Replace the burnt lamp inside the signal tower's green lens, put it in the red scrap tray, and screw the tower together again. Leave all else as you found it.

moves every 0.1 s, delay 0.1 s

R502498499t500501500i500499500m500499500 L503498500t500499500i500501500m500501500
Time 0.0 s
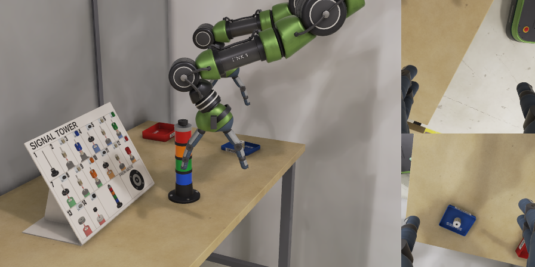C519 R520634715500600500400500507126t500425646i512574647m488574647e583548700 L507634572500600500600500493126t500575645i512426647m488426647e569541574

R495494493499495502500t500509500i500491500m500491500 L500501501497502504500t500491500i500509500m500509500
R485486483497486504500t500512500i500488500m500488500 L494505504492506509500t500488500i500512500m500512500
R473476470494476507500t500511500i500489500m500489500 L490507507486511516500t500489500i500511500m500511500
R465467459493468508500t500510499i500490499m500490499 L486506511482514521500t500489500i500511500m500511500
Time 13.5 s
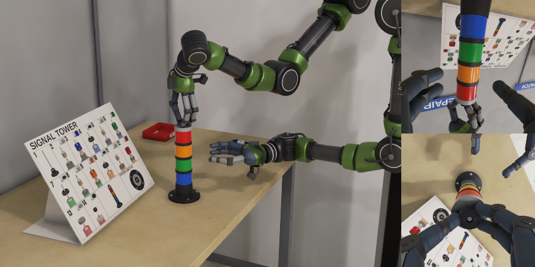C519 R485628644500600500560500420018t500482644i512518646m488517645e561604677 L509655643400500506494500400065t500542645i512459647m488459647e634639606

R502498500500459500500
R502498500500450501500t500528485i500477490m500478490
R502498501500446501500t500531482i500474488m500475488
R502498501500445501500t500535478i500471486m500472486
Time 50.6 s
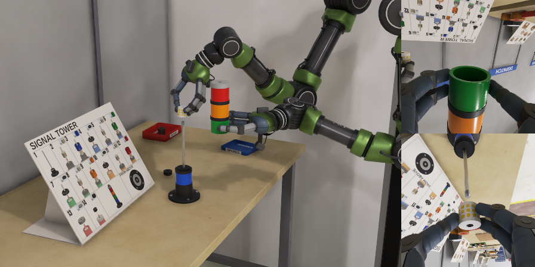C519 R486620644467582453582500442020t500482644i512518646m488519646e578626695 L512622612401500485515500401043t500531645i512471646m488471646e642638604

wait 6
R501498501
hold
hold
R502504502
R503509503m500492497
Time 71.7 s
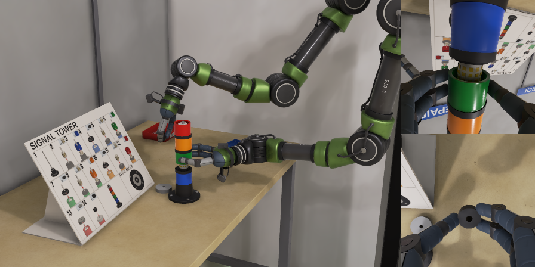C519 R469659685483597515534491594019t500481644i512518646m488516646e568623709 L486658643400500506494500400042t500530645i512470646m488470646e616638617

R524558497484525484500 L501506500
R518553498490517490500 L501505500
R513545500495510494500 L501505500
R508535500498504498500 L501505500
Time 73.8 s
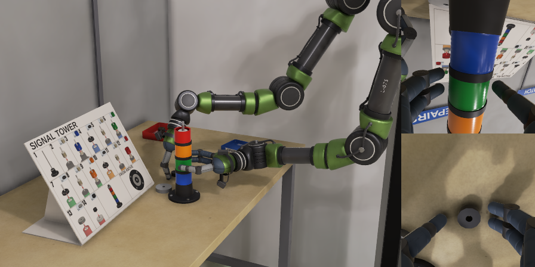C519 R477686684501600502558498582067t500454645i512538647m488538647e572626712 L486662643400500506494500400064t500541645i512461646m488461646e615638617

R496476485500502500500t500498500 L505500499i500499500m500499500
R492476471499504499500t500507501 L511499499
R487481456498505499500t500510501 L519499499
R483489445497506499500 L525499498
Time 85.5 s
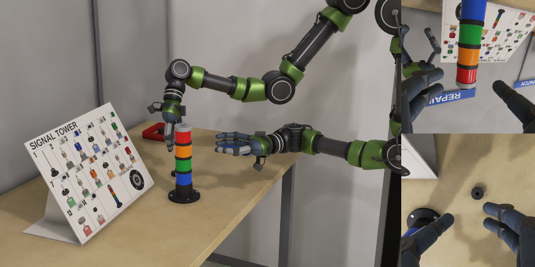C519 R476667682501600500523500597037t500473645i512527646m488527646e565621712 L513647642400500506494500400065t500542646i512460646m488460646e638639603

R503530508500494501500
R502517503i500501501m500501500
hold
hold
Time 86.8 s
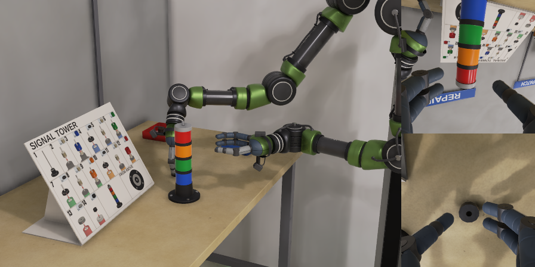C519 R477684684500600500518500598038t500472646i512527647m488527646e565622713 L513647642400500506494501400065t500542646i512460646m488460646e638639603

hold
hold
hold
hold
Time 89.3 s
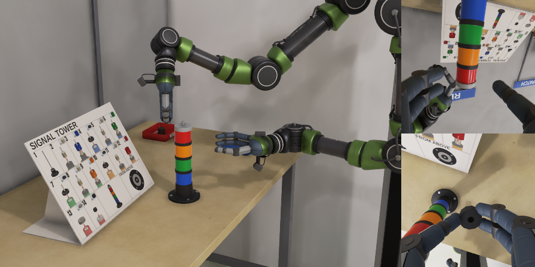C519 R472628663500600500493500600018t500483644i512518646m488519646e548603700 L513647642400500506494501400065t500542646i512460646m488460646e638639603

R522451458500492500500
R528466460500493500500
R531484464500494499500
R528500474
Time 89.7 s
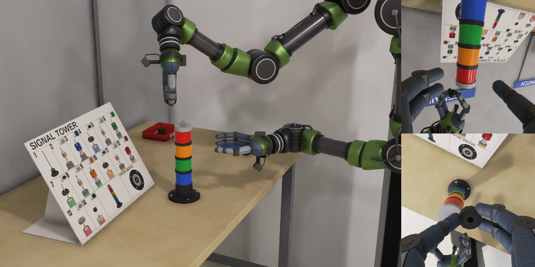C519 R479613649499600501484499599018t500483644i512517646m488519646e548599692 L513647641400500506494501400065t500542646i512460646m488460646e638639603

R520511484499497499500
R511513493499498500500
R505510498
hold
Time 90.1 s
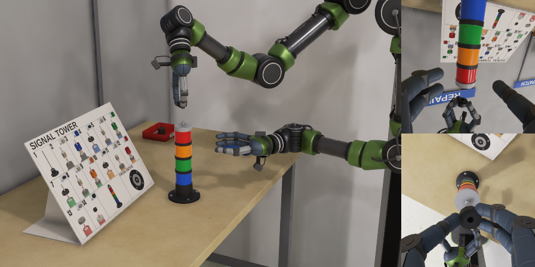C519 R485615643500600500481500598018t500483644i512517646m488519646e551602690 L513647641400500506494501400065t500542646i512460646m488460646e638639603

hold
hold
hold
hold
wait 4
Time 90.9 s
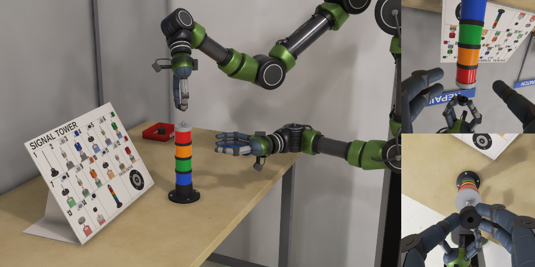C519 R485616643500600500481500598018t500483644i512517646m488519646e551602690 L513647641400500506494501400065t500542646i512460646m488460646e638639603

hold
R502507500504500499500
R502514498507500498500
R503521498507500498500
R502522498
R502519500
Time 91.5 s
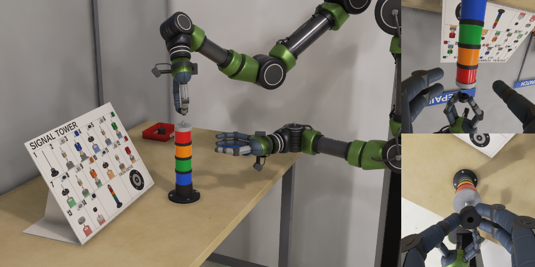C519 R486622643502600507481494598018t500483644i512517646m488519646e552603689 L513647641400500506494501400065t500542646i512460646m488460646e638639603

R501514501
R501510501t500520492m500479491
R501507501500503500500
R501505500500518500500
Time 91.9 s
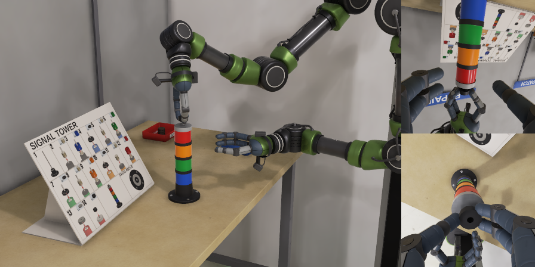C519 R486626643502600507481494598019t500483644i512517645m488519646e553604689 L513647641400500506494501400065t500542646i512460646m488460646e638639603

R500502501500535500500
R501500501500549500500
R500500501500555500500
R500500501500557501500
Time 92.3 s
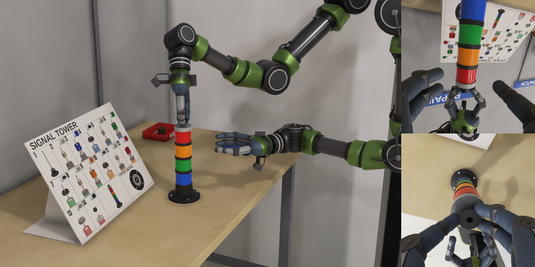C519 R485627643505600506519493598018t500482644i512517645m488518645e557609690 L513647641400500506494501400065t500542646i512460646m488460646e638639603

R500500501500554501500
R501500501500539501500
hold
R501500500
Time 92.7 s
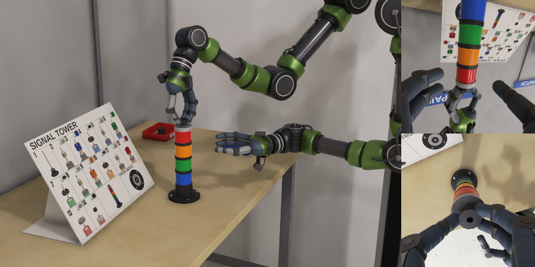C519 R485627643507600502568494573018t500482644i512517645m488518645e561612689 L513647641400500506494501400065t500542646i512460646m488460646e638639603

hold
hold
Rt500503498i500503499m500502499
Rt500478503i500514502m500515502
Rt500473504i500518503m500519503
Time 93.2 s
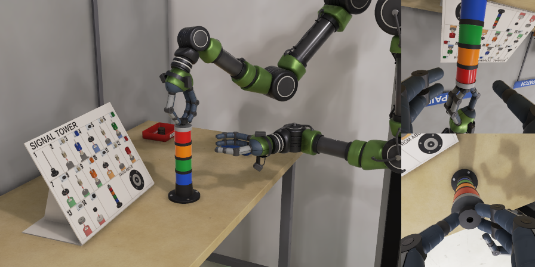C519 R485627643506600502570494571021t500482644i512519645m488520646e561612689 L513647641400500506494501400065t500542646i512460646m488460646e638639603

Rt500473503i500519503m500519503
Rt500474499i500519501m500519501
Rt500481497i500519500m500518499
Rt500489498i500517499m500517499
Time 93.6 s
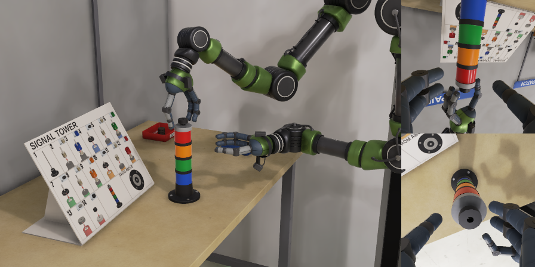C519 R485627643507600502570494571077t500448647i512541648m488543649e561612689 L513647641400500506494501400065t500542646i512460646m488460646e638639603

Ri500514498m500512498
hold
Ri500504499
hold
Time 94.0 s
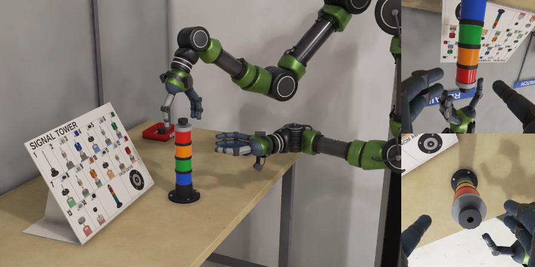C519 R485627643507600502570494571098t500442646i512557647m488557647e561612689 L513647641400500506494501400065t500542646i512460646m488460646e638639603

hold
R518498512499500503500t500499500i500501500m500501500
R532497523498500507500
R527497530498498507500
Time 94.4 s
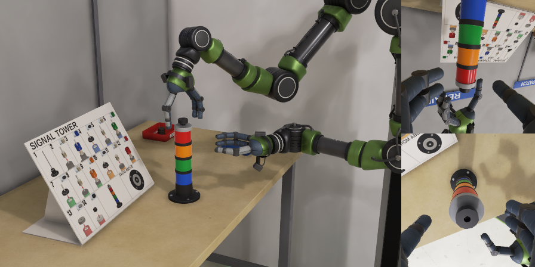C519 R490627647502600501570498571100t500441646i512558647m488558647e565616691 L513647641400500506494501400065t500542646i512460646m488460646e638639603

R511497530499496504500
R499498529500495501500
R498500527500494499500
R506500525500494499500t500505501 L500500501
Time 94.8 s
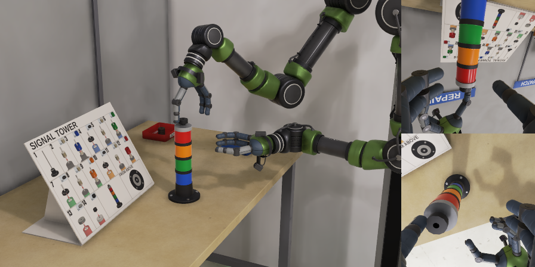C519 R491626656500600500566500575106t500435645i512558647m488558647e568620697 L513647641400500506494501400065t500542646i512460646m488460646e638639603

R515500520500494500500t500507501
R522499511500494500500t500508501
R524500501500493500500t500509501
R521499488500492499500t500507501
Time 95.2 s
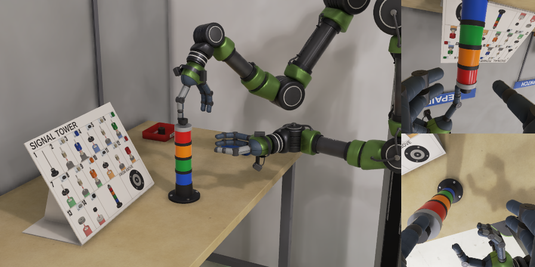C519 R495626661499600500563501578098t500443646i512558647m488558647e571623700 L513647642400500506494500400065t500542646i512460646m488460646e638639603

R514500481501492499500
R502500479501493499500t500498500
R492500480500493500500t500496500
R483500486500494500500t500494499
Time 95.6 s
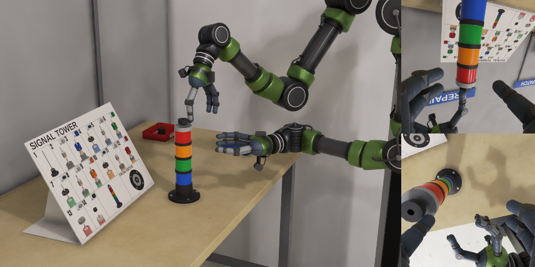C519 R498627654500600501556499583093t500448646i512558647m488558647e571622697 L514647642400500506494501400065t500542646i512460646m488460646e638639603

R477499492499494500500t500492499
R474499502500495500500t500490499
R473499513500496501500t500492499 L500500500
R481500521500496501500t500497499
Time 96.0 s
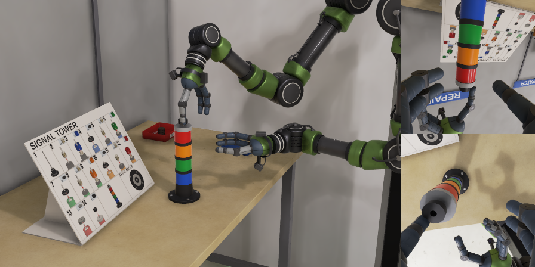C519 R491627652501600501549499587105t500436645i512558647m488558647e565618696 L513647641400500506494501400065t500542646i512460646m488460646e638639603

R490499526499495501500t500501500
R503498525499494500500t500502500
R511499522500494500500t500505501
R518499513500494500500t500507501
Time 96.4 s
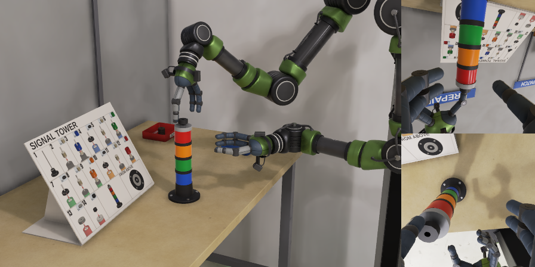C519 R488627660500600500544500590108t500433644i512558647m488558647e564619700 L513647642400500506494501400065t500542646i512460646m488460646e638639603

R523499504500493500500t500509502
R524499492500492499500t500508501
R520500483500491499500t500504501
R508499478500492500500t500499500
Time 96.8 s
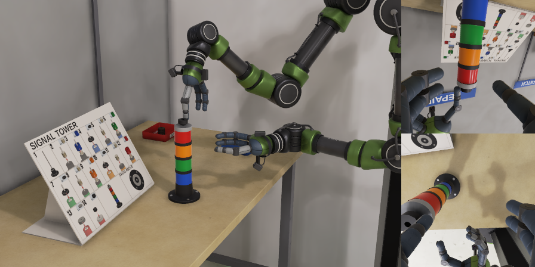C519 R495626660500600500538500593097t500444646i512558647m488558647e568621700 L514647642400500506494500400065t500542646i512460646m488460646e638639603

R496501478500493500500
R486500481500494500500t500496499
R479500488500494500500t500495499
R474499498500495500500t500493499
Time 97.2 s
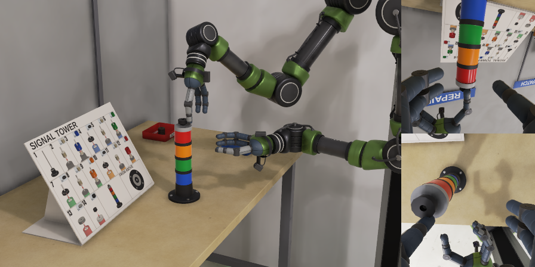C519 R493627653501600500529500596097t500444646i512558647m488558647e565618697 L514647641400500506494501400065t500542646i512460646m488460646e638639603

R472499508500496500500
R478499517500496500500t500499500
R486499523500495501500
R498499525500495501500t500504501
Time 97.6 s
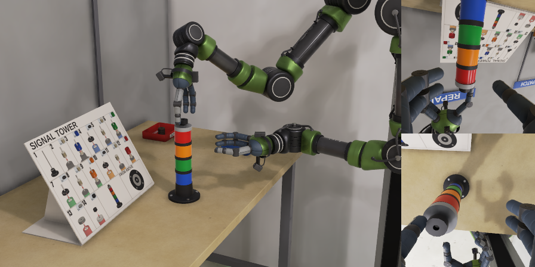C519 R484627656501600500524499597105t500436644i512558647m488558647e559614698 L513648641400500506494501400065t500542646i512460646m488460646e638639603

R507499523500494501500t500505501
R516499517500494500500t500507502
R523499509500493499500t500509502
R526500498500492499500t500507501
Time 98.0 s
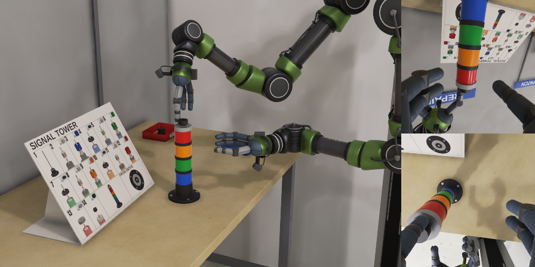C519 R486627663500600500520500598099t500442646i512558647m488558647e561616702 L513648642400500506494500400065t500542646i512460646m488460646e638639603

R523501487500491499500
R511500481500492500500t500499500
R500500478500493500500t500497500
R489500480500494500500t500496500
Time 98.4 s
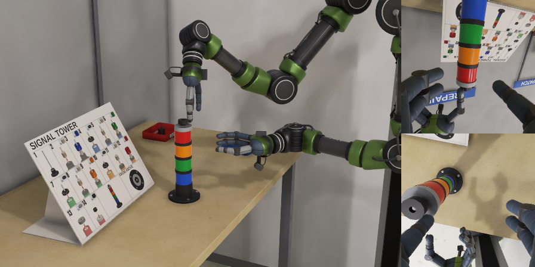C519 R492627658500600500510500599095t500446646i512558647m488558647e563617700 L514647642400500506494501400065t500542646i512460646m488460646e638639603

R481500484500494500500t500494499
R475499492500495500500t500493499
R472499501500496500500t500496499
R476499512500496500500
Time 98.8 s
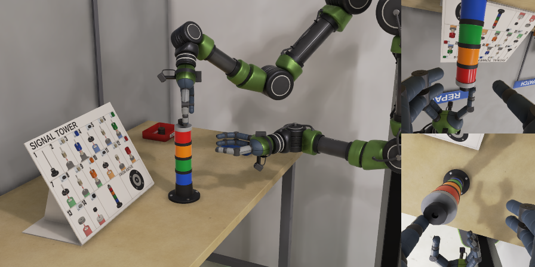C519 R484627654501600500502500600104t500437645i512558647m488558647e557611697 L513647641400500506494501400065t500542646i512460646m488460646e638639603

R482499520500495501500t500502500
R493499524500495501500t500503500
R503499524500494501500t500506501
R513499520500494500500t500508501
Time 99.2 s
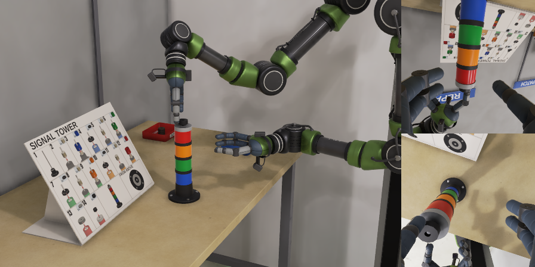C519 R480627660500600500497500600107t500434644i512558647m488558647e554610700 L513647641400500506494501400065t500542646i512460646m488460646e638639603

R521499514500493499500t500510502
R527499503500492499500t500508501
R525500492500491500500
R514499483500492500500t500499500
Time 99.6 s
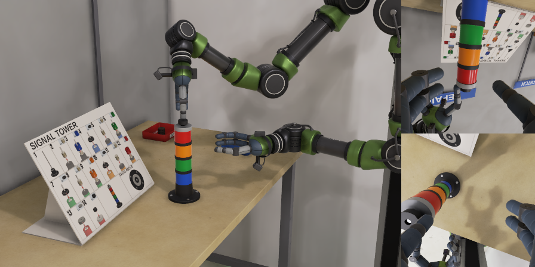C519 R487627662500600500491500600096t500445646i512558647m488558647e558613701 L514647642400500506494500400065t500542646i512460646m488460646e638639603

R505501478500493499500t500496500
R503501478t500496500
R505500480500498500500t500494500
R506499487t500494499
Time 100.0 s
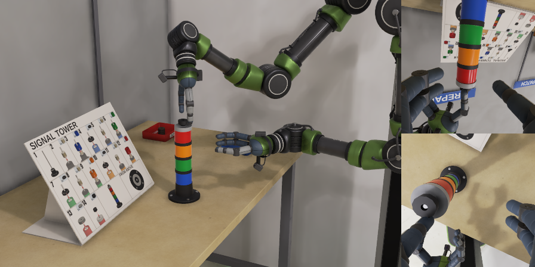C519 R489627655500600500484500599099t500442646i512558647m488558647e558612698 L513647642400500506494501400065t500542646i512460646m488460646e638639603

hold
Rt500499500
Rt500501500
R501499500
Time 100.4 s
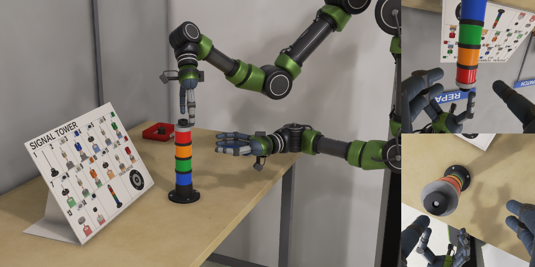C519 R490627654500600500484500599101t500440645i512558647m488558647e558613697 L514647642400500506494501400065t500542646i512460646m488460646e638639603

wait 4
R501499500
hold
hold
R492499493
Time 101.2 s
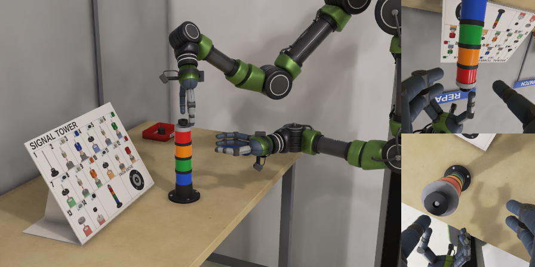C519 R490627653500600500484500599100t500441645i512558647m488558647e558612697 L513647642400500506494501400065t500542646i512460646m488460646e638639603

R483499487
R473498488
R470499497
R475499512
